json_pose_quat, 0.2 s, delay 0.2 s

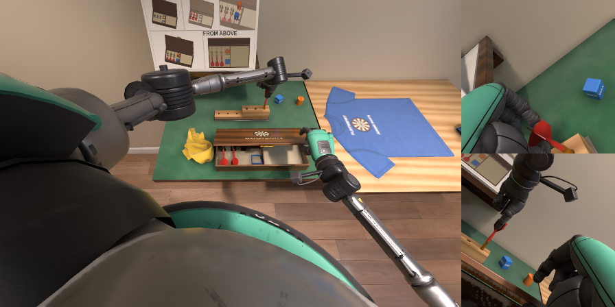R 473 -63 155, 56 27 -78, 71 33 62, 15, tips 15 26 124, 15 68 125, 6 43 74, -10 40 66, -21 39 60. L 665 120 142, 9 2 -100, -91 -40 -9, 1, tips 14 -36 123, 17 -61 125, 7 -44 64, -10 -42 57, -22 -42 51. Base. Head 24 59. Camera 65 27 636, 46 21 -86, 41 -91 0
{"right": {"position": [0.473, -0.063, 0.155], "rotation": [0.176, 0.507, 0.796, 0.280], "gripper": 0.015, "thumb": [0.015, 0.026, 0.124], "index": [0.015, 0.068, 0.125], "middle": [0.006, 0.043, 0.074], "ring": [-0.010, 0.040, 0.066], "little": [-0.021, 0.039, 0.060]}, "left": {"position": [0.665, 0.120, 0.142], "rotation": [0.032, -0.837, 0.545, -0.032], "gripper": 0.001, "thumb": [0.014, -0.036, 0.123], "index": [0.017, -0.061, 0.125], "middle": [0.007, -0.044, 0.064], "ring": [-0.010, -0.042, 0.057], "little": [-0.022, -0.042, 0.051]}, "base": [0.000, 0.000, 0.000], "head": [0.418, 1.037]}

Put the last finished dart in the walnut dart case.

{"right": {"gripper": 0.013, "thumb": [0.015, 0.028, 0.124], "index": [0.015, 0.069, 0.125], "middle": [0.006, 0.043, 0.075], "little": [-0.020, 0.039, 0.060]}, "left": {"rotation": [0.022, -0.837, 0.544, -0.046], "gripper": 0.011, "thumb": [0.015, -0.028, 0.125], "index": [0.015, -0.065, 0.125], "middle": [0.007, -0.044, 0.071], "ring": [-0.010, -0.040, 0.065], "little": [-0.022, -0.040, 0.057]}, "head": [0.417, 1.036]}
